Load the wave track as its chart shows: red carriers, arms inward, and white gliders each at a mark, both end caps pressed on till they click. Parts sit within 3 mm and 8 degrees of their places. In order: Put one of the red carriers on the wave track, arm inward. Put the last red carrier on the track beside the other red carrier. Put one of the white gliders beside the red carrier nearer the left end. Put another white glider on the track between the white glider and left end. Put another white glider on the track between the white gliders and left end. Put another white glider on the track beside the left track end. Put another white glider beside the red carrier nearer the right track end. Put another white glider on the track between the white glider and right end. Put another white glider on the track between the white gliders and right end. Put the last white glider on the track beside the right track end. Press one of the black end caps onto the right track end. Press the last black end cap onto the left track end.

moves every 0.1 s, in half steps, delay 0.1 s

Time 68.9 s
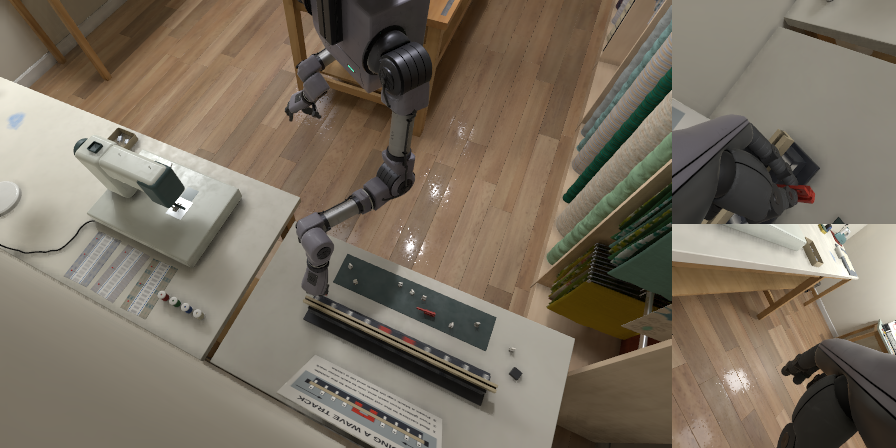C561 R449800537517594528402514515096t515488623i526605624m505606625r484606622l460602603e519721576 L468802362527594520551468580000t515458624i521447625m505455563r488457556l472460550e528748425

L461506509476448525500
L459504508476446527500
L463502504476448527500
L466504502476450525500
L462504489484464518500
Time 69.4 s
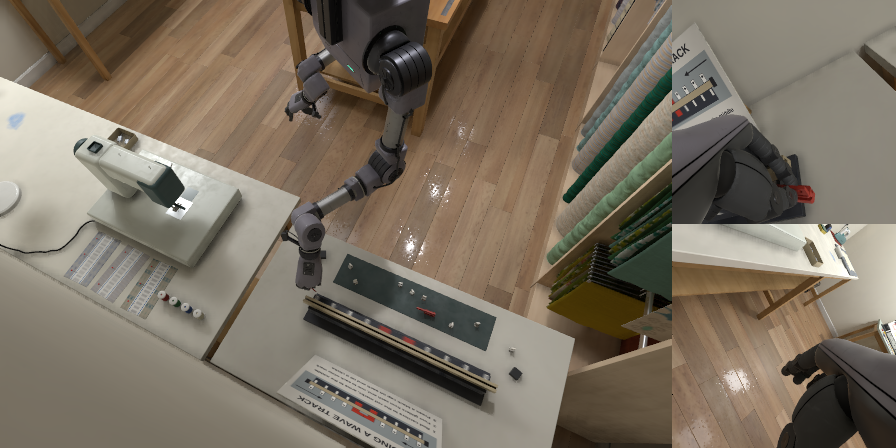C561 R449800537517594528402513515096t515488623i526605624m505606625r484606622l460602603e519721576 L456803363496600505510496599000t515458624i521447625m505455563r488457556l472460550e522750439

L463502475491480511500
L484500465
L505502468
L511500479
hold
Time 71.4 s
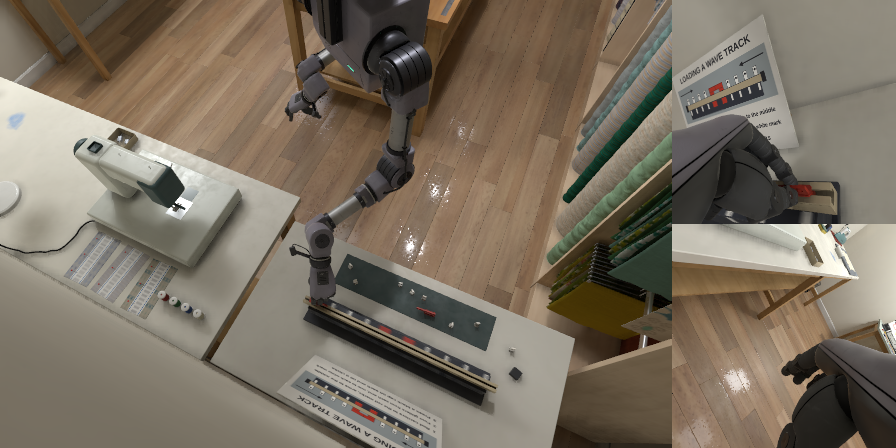C561 R449800537518594528402514515096t515488623i526605624m505606625r484606622l460602603e519721576 L467804348488598487488512599000t515458624i521447626m505455563r488457556l472460550e531749432

L589500455
L589500455
L589498455500498500500
L589498455
L589500455
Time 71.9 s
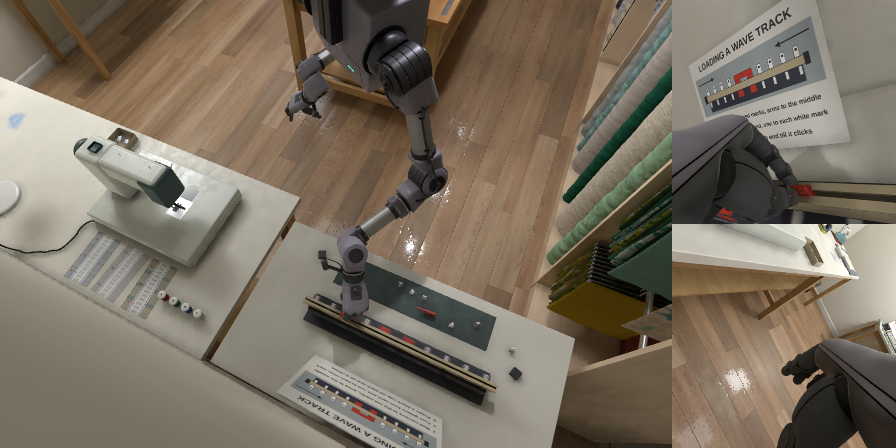C561 R449800537518594528402514515096t515488623i526605624m505606625r484606622l460602603e519721576 L491804336488598487487512598000t515458624i521447626m505455563r488457556l472460550e553744421

L588500456499498499500
L584498458
L569498466
L548500475t502493497i499507497
L524500488500502500500t501497499i500502499
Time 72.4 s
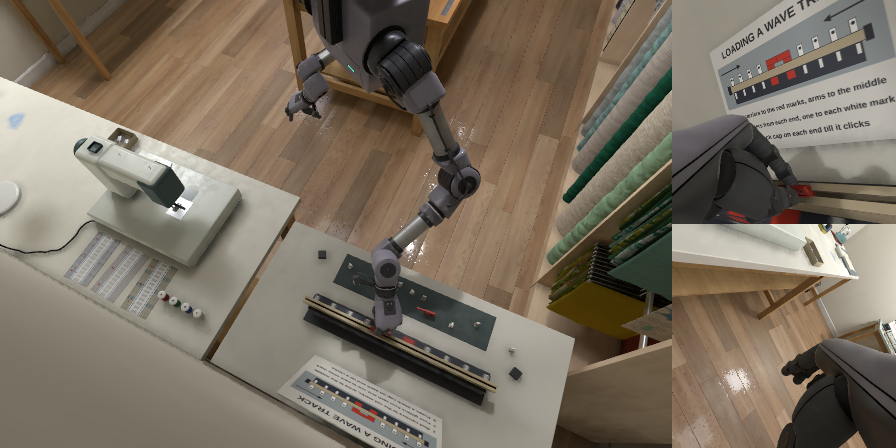C561 R449800537518594528402514515096t515488623i526605624m505606625r484606622l460602603e519721576 L514804325489598486486512598000t515459624i521447626m505455563r488457556l472460550e571732411

L510500496t500501500i500499500
L503500500500502500500
Lt500501500
Lt500501500i500499500
Lt500503500i500497500
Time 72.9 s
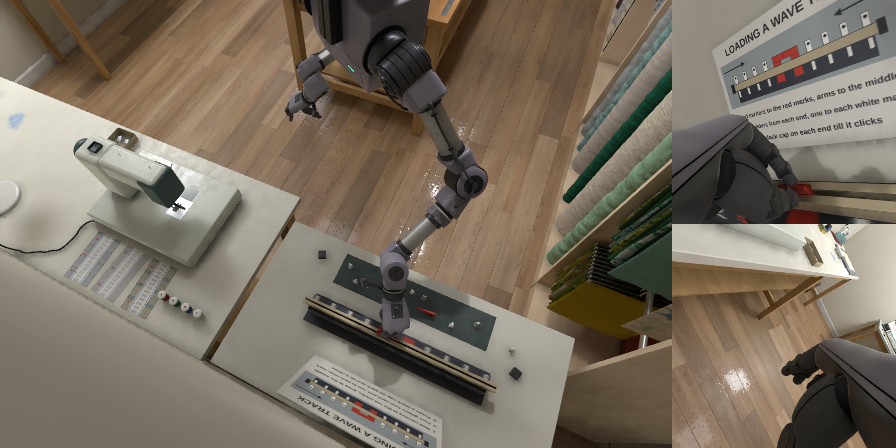C561 R449800537517594528402514515096t515488623i526605624m505606625r484606622l460602603e519721576 L517804323488598487487512598000t515460624i521445626m505455563r488457556l472460550e573729409

Lt501507500i501493500m500501503r500501503l500501502
Lt500507500i500495500m500502507r500501505l501502505
Lt500505500m500502507r500501505l501502506
Lm500501507r500501506l500502505
Lm500500505r500501505l500501504
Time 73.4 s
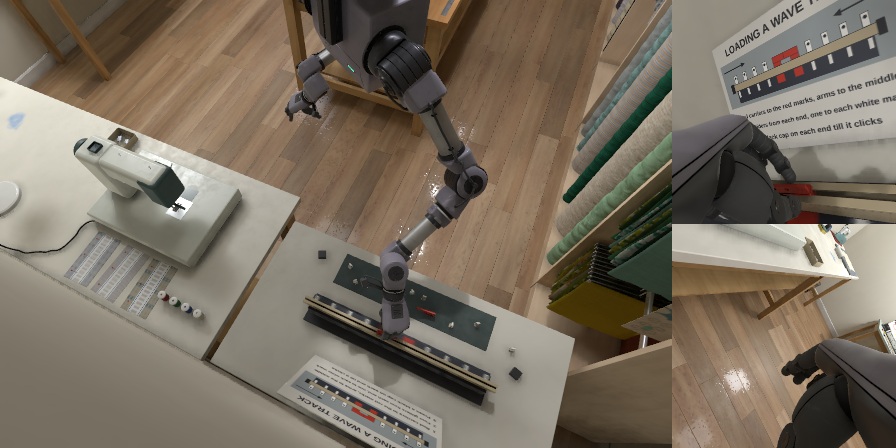C561 R449800537517594528402514515096t515488623i526605624m505606625r484606622l460602603e519721576 L517804323488598487487512598004t515467624i522439626m505457569r488458560l473462555e573729409

Lr500501504
L499496501
L496476501l500500501
L490452504500502500500m500500501
L461438514500510497500
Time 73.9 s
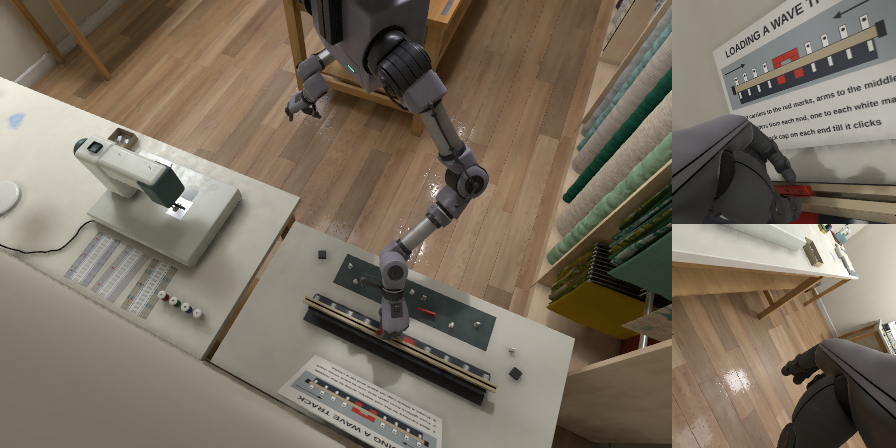C561 R449800537517594528402514515096t515488623i526605624m505606625r484606622l460602603e519721576 L517802324488598486487512598005t515468624i522439626m505457574r489460566l473463559e574728408

L428436531500516494500
L409438541499520493500
L404438543499522493500
L407438541499522493500
L404438540499522493500
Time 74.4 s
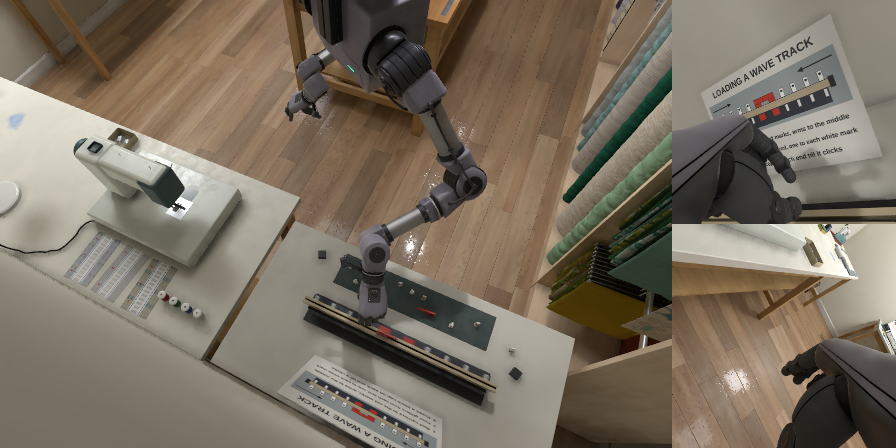C561 R449800537517594528402513515096t515488623i526605624m505606625r484606622l460602603e519721576 L499785331491599487502513599005t515468624i522439626m505457574r489460566l473463559e571731409

L404438540499522493500
L407442541499522493500
L408442542499522493500
L411442539499520493500
L428452531499516493500
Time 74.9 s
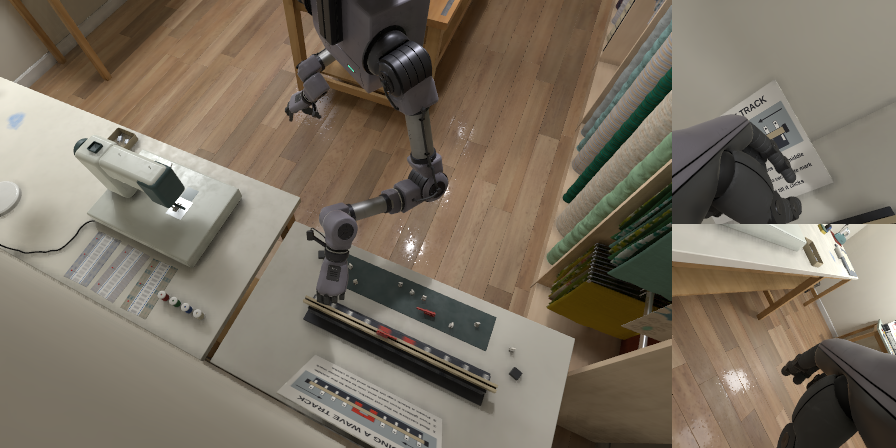C561 R449800537517594528402513515096t515488623i526605624m505606625r484606622l460602603e519721576 L473768342495599487523514596005t515468624i522439626m505457574r489460566l473463559e547744417

L448466524500512494500
L471482513500508497500
hold
hold
hold
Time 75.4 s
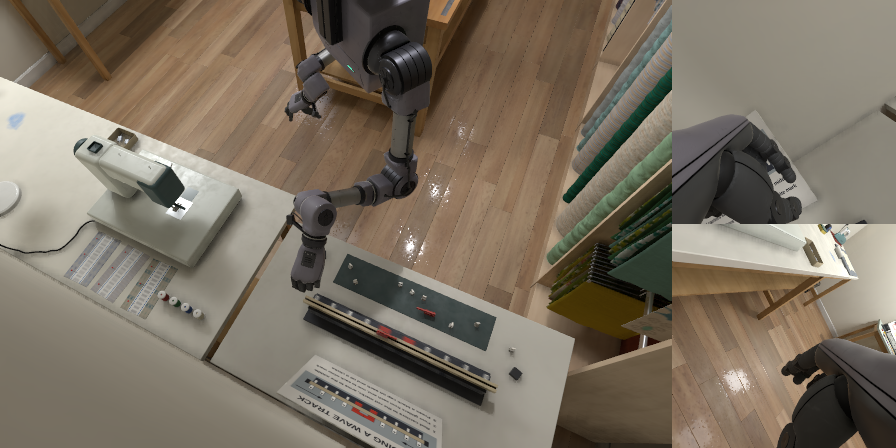C561 R449800537517594528402513515096t515488623i526605624m505606625r484606622l460602603e519721576 L461760347498599487533513593005t515468624i522439626m505457574r489460566l473463559e530748422

L500500500 B499500501
B498501508
B495505521
B492509537
B489512550
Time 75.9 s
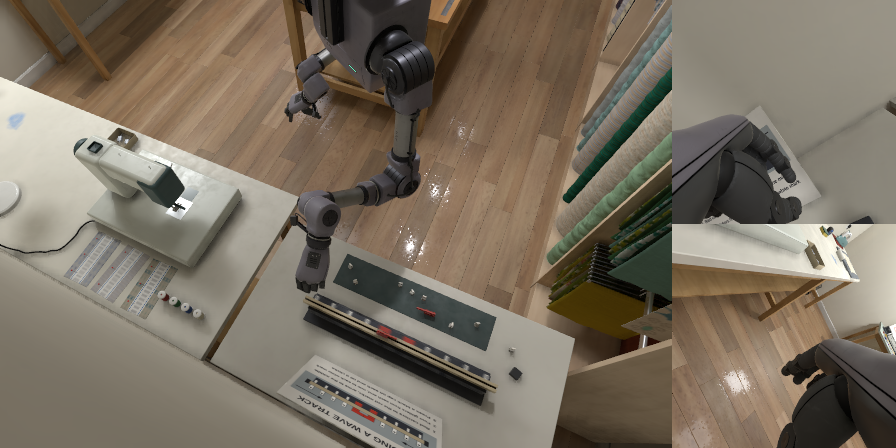C561 R449800536517594529402513512096t515488623i526605624m505606625r484606622l460602603e518721576 L466760346498599487530513594005t515468624i522439626m505457574r489460566l473463559e534748423

B486514561
B484515569
B483516571
B483516573
B484516568
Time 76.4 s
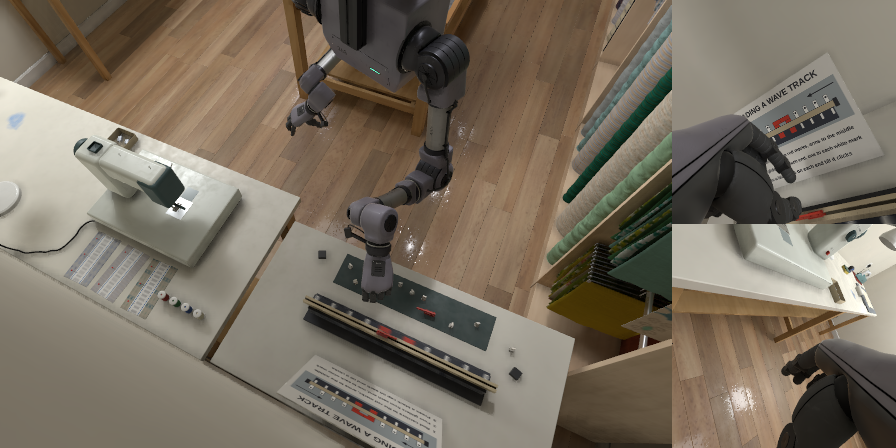C561 R451800520510594532401514490096t515488623i526605624m505606625r484606622l460602603e510721575 L511760339501599487509513599005t515468624i522439626m505457574r489460566l473463559e560747429

B486514560
B488511549
B491508539
B495505523
hold
